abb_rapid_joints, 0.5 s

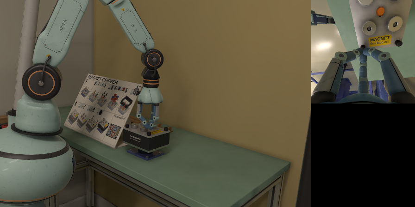R joints 11 9 129 4 34 4, 338 -67 145, 1 1 -100, 95 -30 0, 0, tips 0 -8 146, 7 3 147, -6 4 147. Torso joints 268. Base. Camera -120 -1060 472, 42 88 -22, 90 -43 5
MoveAbsJ [11.1,8.6,129.0,3.5,34.2,3.9], vmax, fine, tool0;
g_MoveTo 0.0;
Set_thumb [0.0,-7.7,146.4];
Set_index [7.1,3.3,146.7];
Set_middle [-6.0,3.9,146.9];
Set_torso [267.9];
Set_base [0.0,0.0,0.0];

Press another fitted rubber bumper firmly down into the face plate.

MoveAbsJ [10.8,9.4,129.1,3.4,33.1,4.3], vmax, fine, tool0;
Set_thumb [0.0,-4.0,144.5];
Set_index [1.9,0.3,143.6];
Set_middle [-1.0,1.8,144.6];
Set_base [-0.1,-0.2,0.0];
